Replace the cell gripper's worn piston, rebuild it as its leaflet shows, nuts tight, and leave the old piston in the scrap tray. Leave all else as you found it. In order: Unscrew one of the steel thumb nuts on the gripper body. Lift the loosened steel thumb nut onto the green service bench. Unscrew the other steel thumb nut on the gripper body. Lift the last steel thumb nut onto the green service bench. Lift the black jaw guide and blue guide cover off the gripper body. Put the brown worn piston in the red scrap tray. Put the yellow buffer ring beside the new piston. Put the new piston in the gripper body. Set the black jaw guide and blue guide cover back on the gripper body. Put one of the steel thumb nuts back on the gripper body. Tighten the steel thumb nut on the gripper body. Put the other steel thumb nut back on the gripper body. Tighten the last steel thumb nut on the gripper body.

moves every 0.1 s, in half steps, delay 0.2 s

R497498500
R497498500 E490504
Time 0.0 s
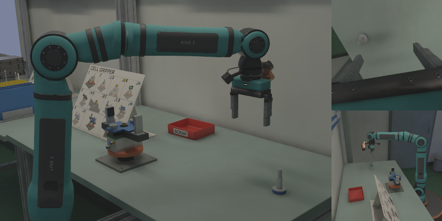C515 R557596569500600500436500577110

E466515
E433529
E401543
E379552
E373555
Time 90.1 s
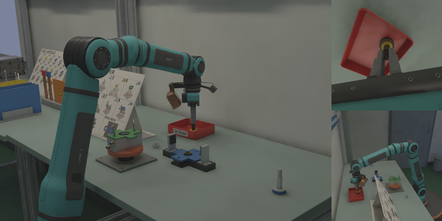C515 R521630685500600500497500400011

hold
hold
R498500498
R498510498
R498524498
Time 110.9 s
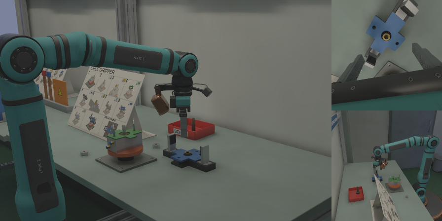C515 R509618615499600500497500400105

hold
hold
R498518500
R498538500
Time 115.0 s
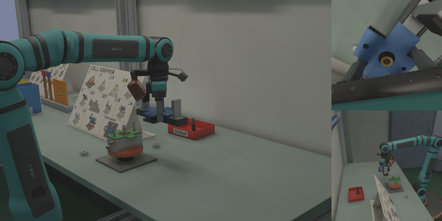C515 R486603618501600500497500400092

R382496514
R404514511
R438526506
R468526505
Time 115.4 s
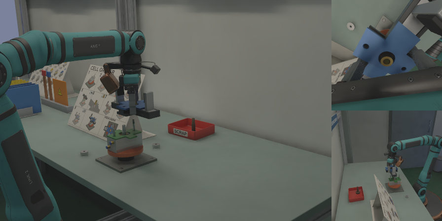C515 R464598621501600500497500400092

R488516502
R496504500
hold
hold
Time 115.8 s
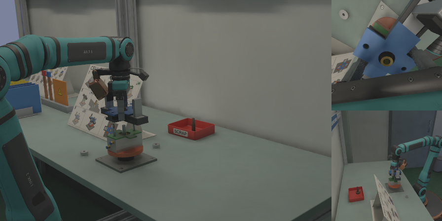C515 R456603622500600500497500400092

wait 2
R498494498
R498496498500498500500
R498500498
R500502498
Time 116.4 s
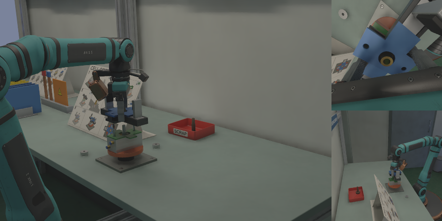C515 R456604622500600500497500400092

R500504498
R500504498
R498506498
R498506498
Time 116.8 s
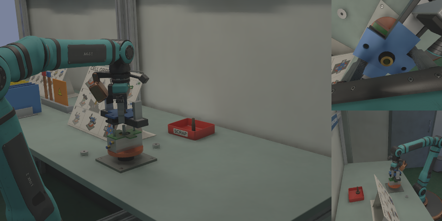C515 R456606622500600500498500400092

R498506498
R498506498
R498506498
R500506498
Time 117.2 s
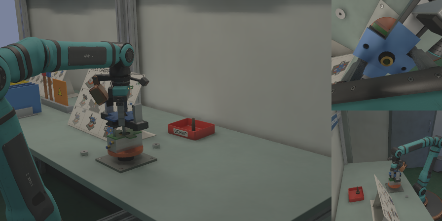C515 R456608622500600500498500400092

R500504500
R500504500
R498506500
R498506498
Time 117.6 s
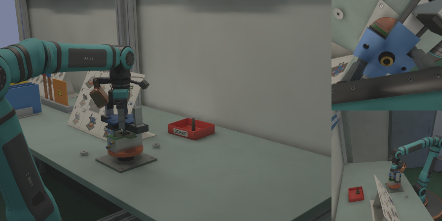C515 R456611622500600500498500400092

R498506498
R498506498
R498506498
R500506498
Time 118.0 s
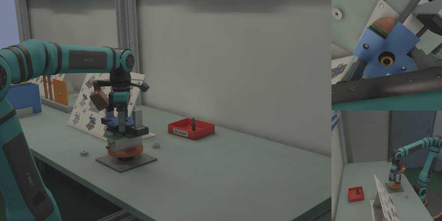C515 R456613622500600500498500400092

R500506498
R500506498
R498506498
R498506498
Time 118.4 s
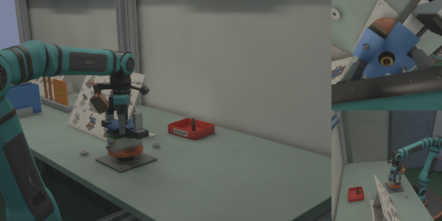C515 R456616622500600500498500400092

R498506498
R498504498
R500506500
R500492500
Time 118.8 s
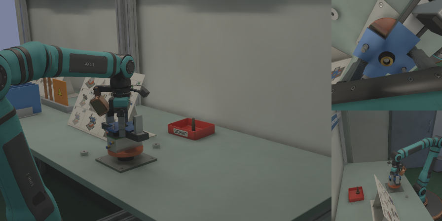C515 R456617622500600500498500400092

hold
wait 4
R498498498500500500513
hold
hold
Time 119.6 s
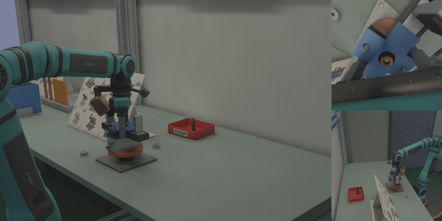C515 R456617622500600500498500400092

hold
R498490498
R498472498
R498438498500502500500
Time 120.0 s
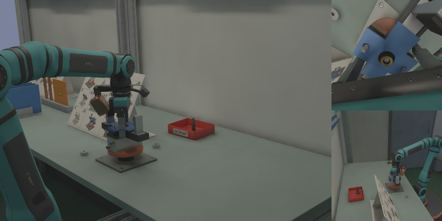C515 R456617622500600500498500400105

R500400500500506500500
R502372502500528500500
R504360506500562500500
R511368513500588500500
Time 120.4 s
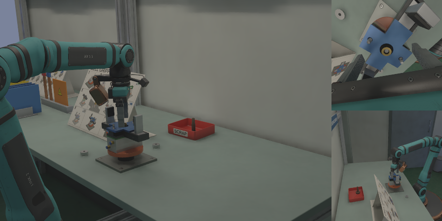C515 R456605622500600500495500400105

R521382525500602500500
R532420538500604500460
R542466550500600500460
R549518559500602500460
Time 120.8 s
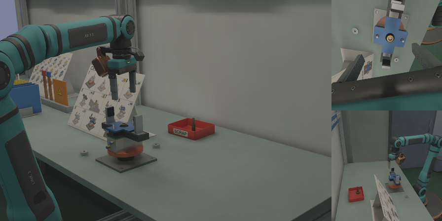C515 R459583625500600500447500415104

R551558565500610500471
R551586563500620500500
R547600558501626498500
R544608553501628498500
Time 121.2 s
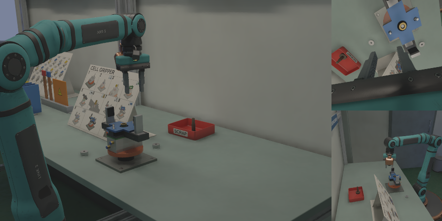C515 R467587636500600500406499465044

R541612549500626498500
R538616545500626500500
R535616543502626499500
R533614539502616499500
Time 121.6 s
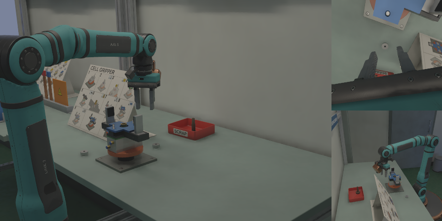C515 R475606646500600499409500541044

R529610533500594497500
R523592526500564497500
R513570517501536498500
R506540510
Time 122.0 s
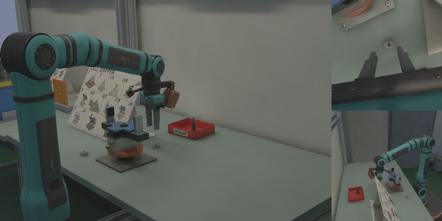C515 R481626653499600499453500588044

hold
hold
hold
R499512497500500500500
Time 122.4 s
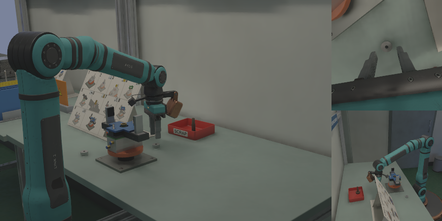C515 R482633655500600500463500593044

R501528498
R501542498
R499544497
R499536497
R499526497
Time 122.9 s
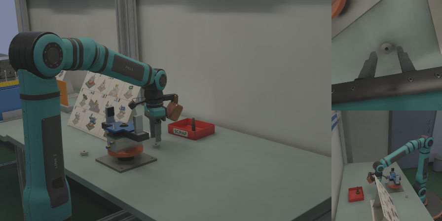C515 R482636655500600500463500593044

R498514499
R498508499
hold
hold
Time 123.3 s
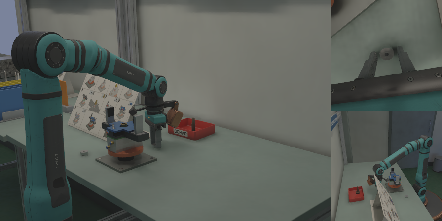C515 R482643654500600500463500593044

R501498498500500500460
R499496497500500500460
R499496497500500500463
hold
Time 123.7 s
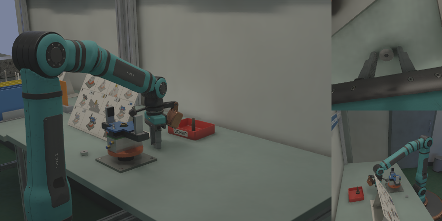C515 R482644655500600500463500593037

hold
hold
R501480498
R499458497
R492418488
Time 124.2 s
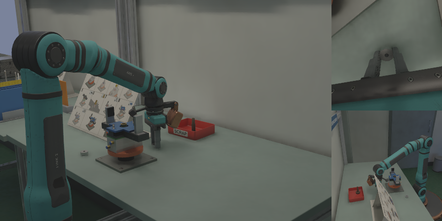C515 R482644654500600500463500593027

R484390476500498500500
R475376464500488500500
R473384461500470500500
R474410465500438500500
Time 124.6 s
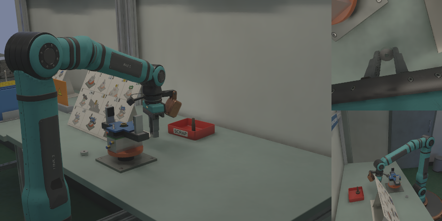C515 R481629652500600500462500593027

R480432473500408500500
R484450476500388500500
R485454477500378500500
R484456477500376500500
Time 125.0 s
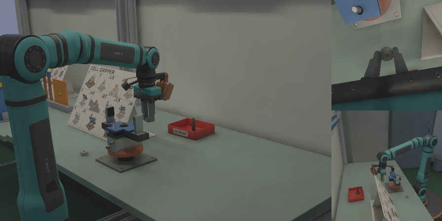C515 R477614647500600500429500570027

R483456477500374500500
R485458478498374501500
R483458476500374500500
R482460474500374502500
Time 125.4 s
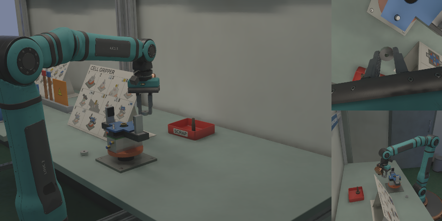C515 R474607643500600500400500501027

R480460474499374502500
R481462472499374502500
R479462471500374500500
R478466469500374500500
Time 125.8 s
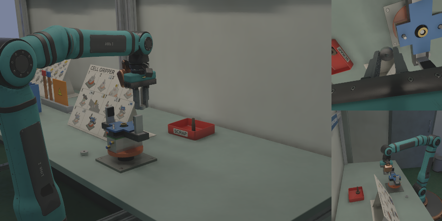C515 R471600639500600500428500431027

R477474467500374500500
R476490466500374500500
R478508469500376500500
R482530475500382500500
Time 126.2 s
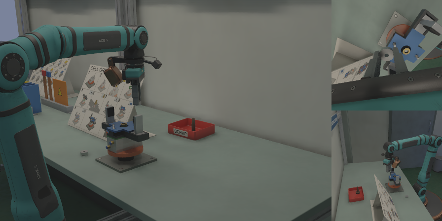C515 R467595633500600500497500400027

R488546482498394499500
R493550490498428499500
R496542495498462499500
R497524497
